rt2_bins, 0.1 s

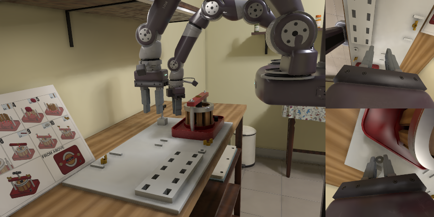R 509 -121 922, 1 0 -100, -66 75 0, 23. L 436 259 1034, 0 0 -100, 100 0 0, 34. Base. Camera 80 936 1222, 42 -88 -24, -91 -42 -5

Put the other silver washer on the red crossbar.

0 121 126 144 128 128 128 255 128 128 128 128 128 128 162 128 128 128
